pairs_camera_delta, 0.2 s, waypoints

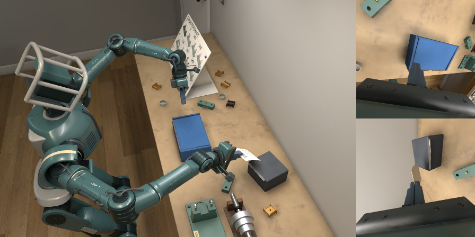R 230 137 1313, 72 -4 69, -33 86 40, 0. L 25 -79 1597, 13 91 40, 15 38 -91, 0. Base. Camera 1203, -7 -72 -69

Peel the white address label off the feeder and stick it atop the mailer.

R: position x=-43 y=-34 z=+42 rotation rx=-0.6 ry=-11.4 rz=-11.2 grip=+1 | L: position x=+0 y=+0 z=+0 grip=+1 | base forward=+0 left=+0 turn_left=+0.0
